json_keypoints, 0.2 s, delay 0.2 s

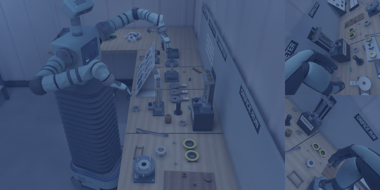R 470 -348 383, 0 0 -100, 94 35 0, 40, tips 12 13 104, 20 65 105, 5 66 105. L 492 267 376, 0 0 -100, -84 55 0, 29, tips 13 -19 104, 20 -60 105, 5 -60 105. Base. Camera 1018 -1309 1148, -34 75 -56, 92 39 -4
{"right": {"points": [470.5, -348.6, 502.5, 441.8, -358.8, 382.6, 498.3, -338.1, 382.4], "thumb": [12.5, 12.6, 104.2], "index": [20.3, 65.3, 105.0], "middle": [5.2, 65.6, 105.3]}, "left": {"points": [491.8, 267.7, 496.1, 471.6, 280.5, 376.1, 512.4, 253.8, 376.2], "thumb": [13.2, -18.7, 104.2], "index": [19.5, -59.8, 105.0], "middle": [5.1, -60.2, 105.0]}, "base": [0.0, 0.0, 0.000]}

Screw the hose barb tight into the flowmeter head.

{"right": {"points": [470.3, -348.1, 502.7, 441.6, -358.5, 382.8, 498.3, -337.7, 382.6], "thumb": [12.1, 12.0, 104.1], "index": [21.1, 65.6, 104.9], "middle": [5.2, 65.5, 105.3]}, "left": {"points": [488.8, 352.7, 543.7, 469.8, 367.8, 423.7, 508.2, 337.8, 423.7], "thumb": [13.1, -18.5, 104.2], "index": [19.5, -60.3, 104.9], "middle": [5.1, -60.1, 105.0]}}
